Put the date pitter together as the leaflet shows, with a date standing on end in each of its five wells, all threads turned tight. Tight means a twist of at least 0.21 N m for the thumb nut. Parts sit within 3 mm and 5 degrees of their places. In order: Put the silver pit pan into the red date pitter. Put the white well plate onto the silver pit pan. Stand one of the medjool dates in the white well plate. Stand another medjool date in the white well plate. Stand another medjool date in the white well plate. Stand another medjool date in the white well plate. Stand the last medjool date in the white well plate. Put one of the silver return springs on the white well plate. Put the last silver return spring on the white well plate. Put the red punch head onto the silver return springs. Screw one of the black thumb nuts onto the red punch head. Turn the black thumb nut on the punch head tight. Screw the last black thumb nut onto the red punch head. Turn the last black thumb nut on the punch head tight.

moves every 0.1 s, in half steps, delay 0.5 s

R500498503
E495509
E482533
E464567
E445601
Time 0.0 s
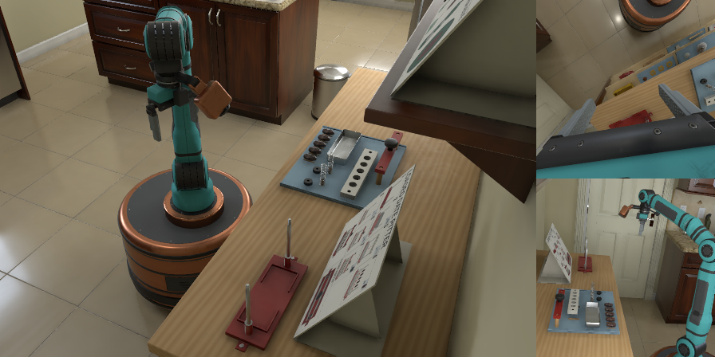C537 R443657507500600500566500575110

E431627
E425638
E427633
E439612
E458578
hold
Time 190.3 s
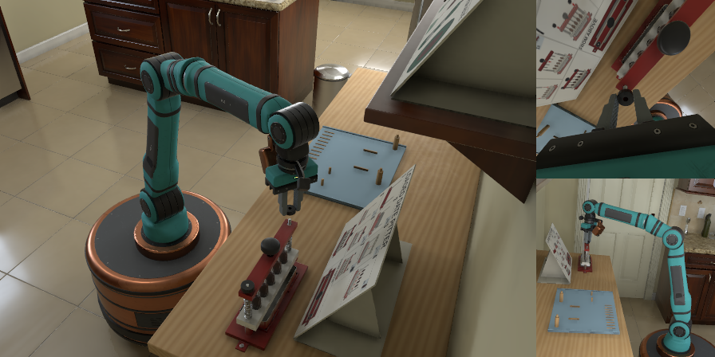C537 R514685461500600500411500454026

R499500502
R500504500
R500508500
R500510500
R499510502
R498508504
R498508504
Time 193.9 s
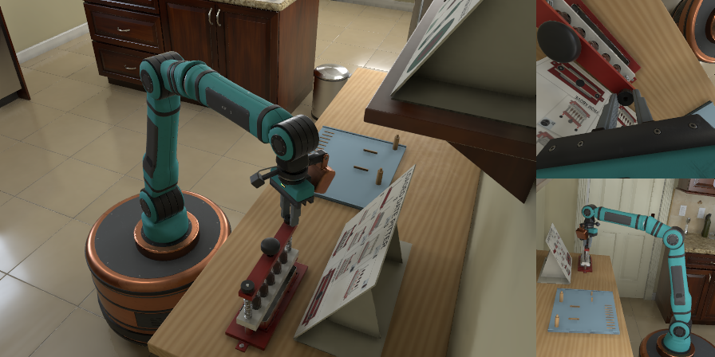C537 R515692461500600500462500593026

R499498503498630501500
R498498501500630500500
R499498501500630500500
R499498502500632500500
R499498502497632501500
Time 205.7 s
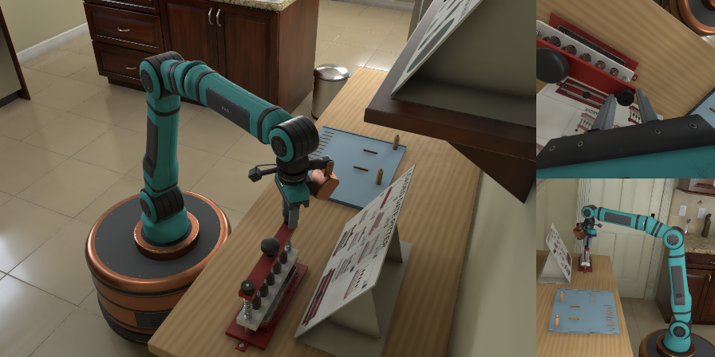C537 R515693461499600500452500588035

R500498502500384500500
R500498502500418500500
R500498502500456500486
R499496502500482500500
hold
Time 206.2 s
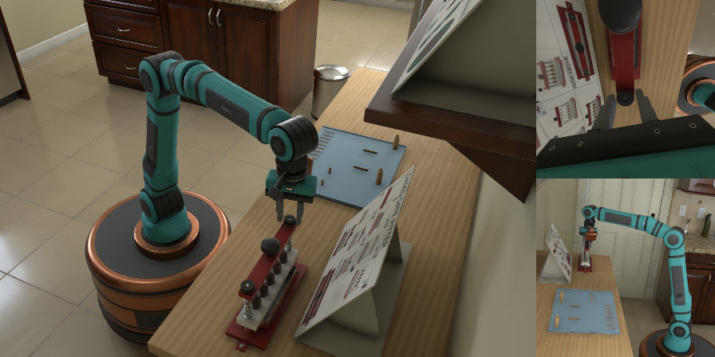C537 R515693461500600499400500504035

hold
hold
hold
hold
R499498502500500500493
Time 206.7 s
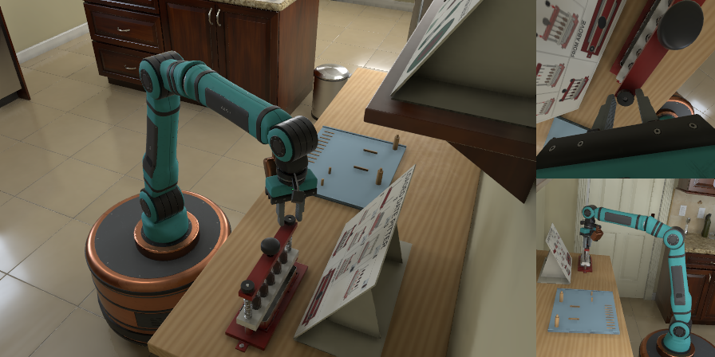C537 R515693461500600500406500466035

R499498502500500500504
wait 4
R499498502500546500500
R499498502500592500500
R499498502500628500500
R500498502500632500500
R498498502500634500500
R499498503500634500500
R499498503500634500500
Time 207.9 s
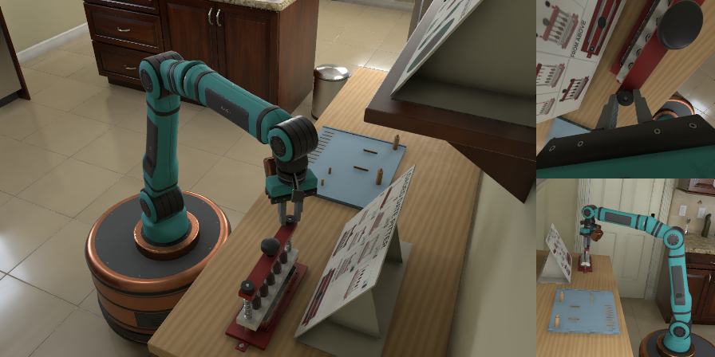C537 R515693461500600500402500480027

R500498503500634500500
R499498502500634500500
R499498502500634500500
R500498502500634500500
R500498502500634500500
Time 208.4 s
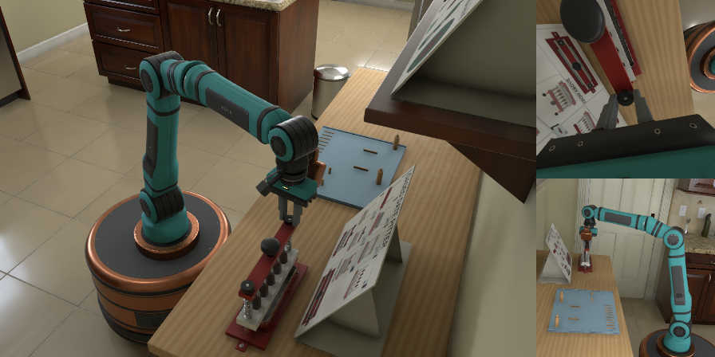C537 R515693461500600500432500574027

R498498502500634500500
R499498503500634500500
R500498503499636498500
R499498501500636500500
R499498502500634500500
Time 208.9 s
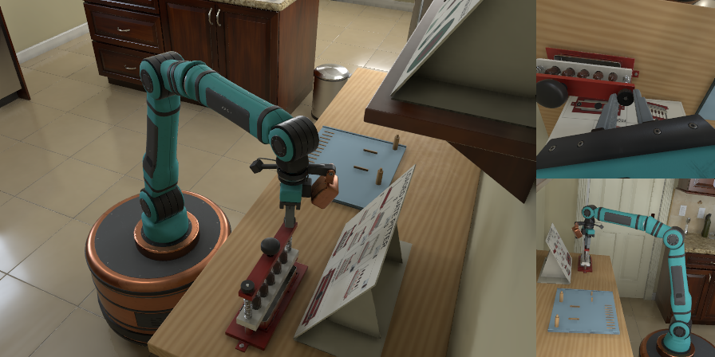C537 R515693461499600500529500596027

R499498502500634500500
R500498502500634500500
R498498502500634500500
R499498502500634500500
R498498501500634500500
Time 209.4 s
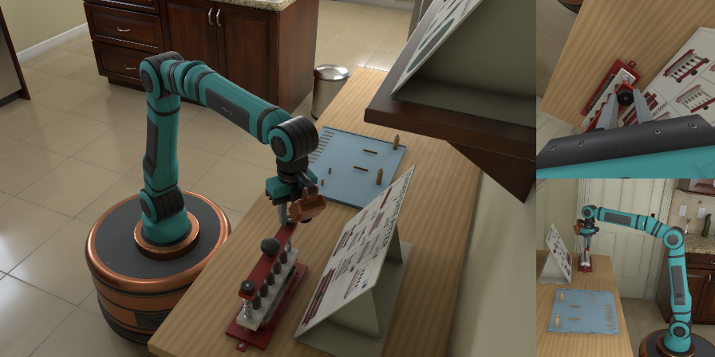C537 R515693461500600500598500522027

R498498501500634500500
R499498502500634500500
R499498502499634502500
R500498502500634502500
R498498502500634500500
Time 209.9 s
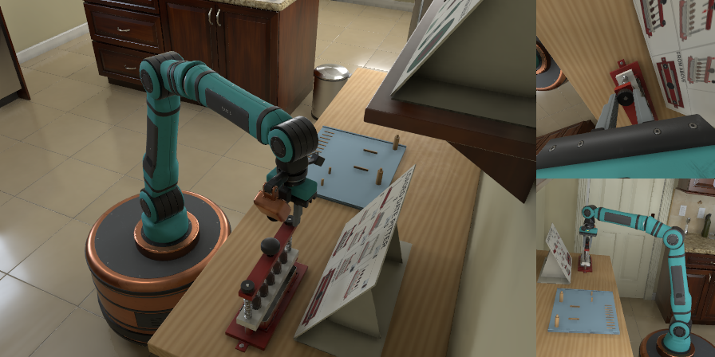C537 R515693461500600500568500427027

R498498502500602500500
R499498503500556500510
R499498503500518500508
R498498501500502500500
R498498501
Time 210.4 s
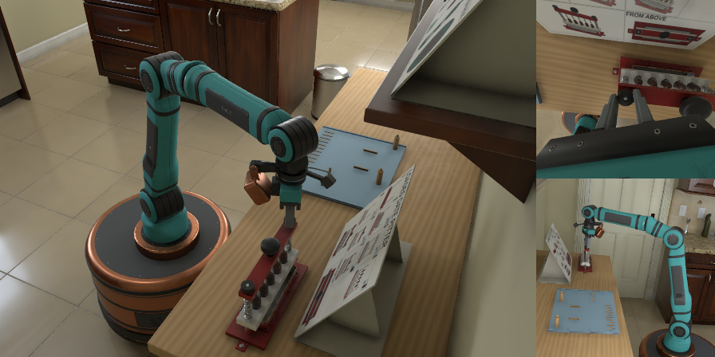C537 R515693461500600500472500404027

R498498501500498500500
R500498503500466500500
R500498503500422500500
R499498503500382500500
R499498503500368500500
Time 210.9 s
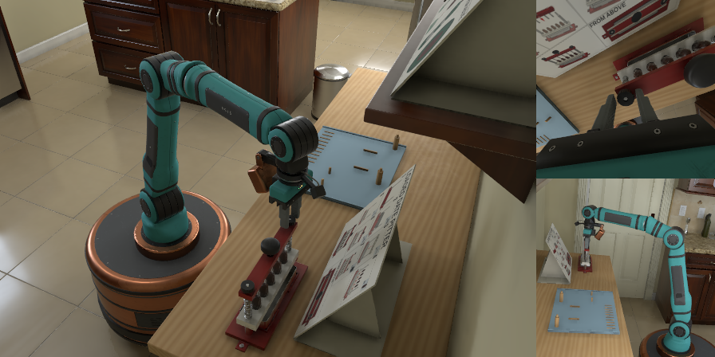C537 R515693461500600500440500420035

R499496502500366500500
R498496502500366500500
R500496502500366500500
R499498502498366499500
R499498502498366499500
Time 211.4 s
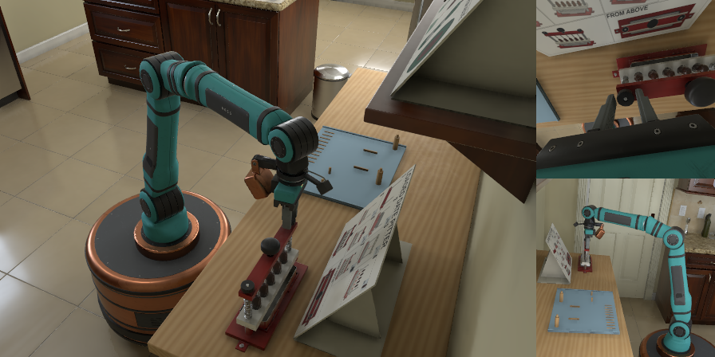C537 R515694461500600500485500401035

R497498503499366499500
R499498503500366500500
R499498503500366500500
R500498502500366500500
R498496502500366500500
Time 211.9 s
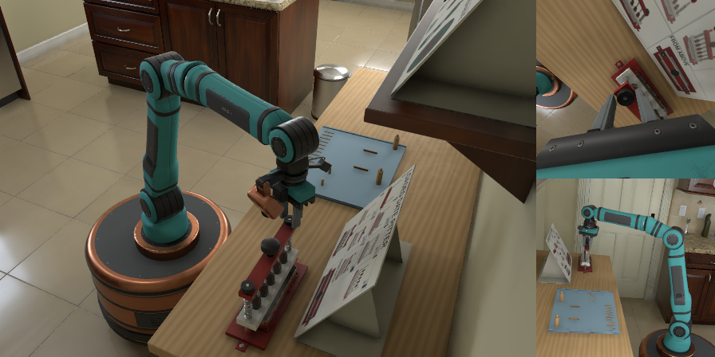C537 R515693461500600500578500437035

R498496501500366500500
R499496502500366500500
R499498502501366498500
R500498503502366499500
R498498501500366500500
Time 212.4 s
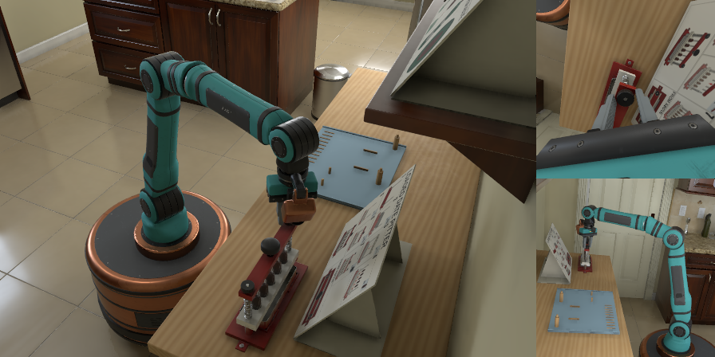C537 R515694461500600500593500536035

R499496502500366500500
R498496502500366500500
R500498502500366500500
R499498502500366500500
R499498502500366500500
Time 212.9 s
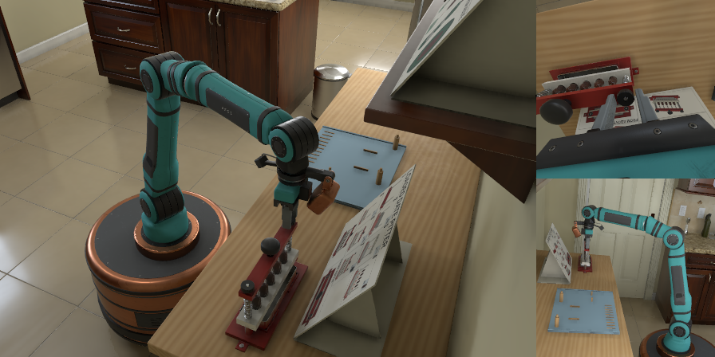C537 R515693461500600500516500599035

R499496501500392500500
R498498501500428500486
R499498503500466500500
hold
R499498502
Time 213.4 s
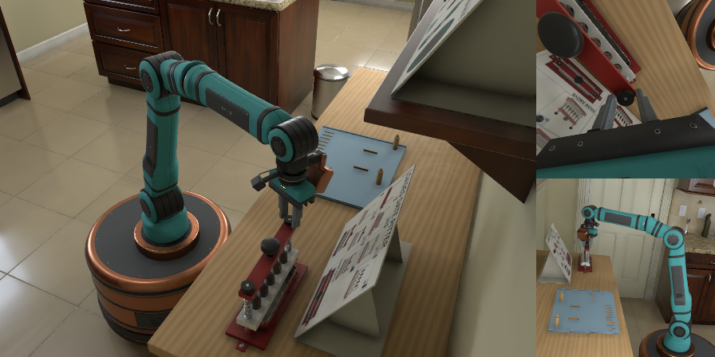C537 R515693461500600499423500564035

hold
hold
R499498502500544500500
R499498502500590500500
R499498503500624500500
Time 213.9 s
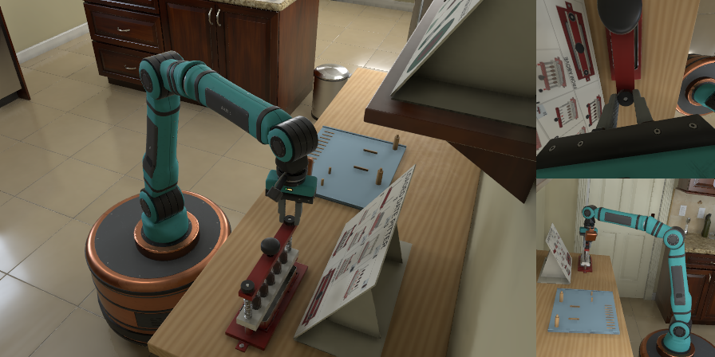C537 R515693461500600500403500525025

R499498503500630500500
R500498503502630499500
R499498502501630498500
R499498502501630498500
R499498502500630500500
R500498502500630500500
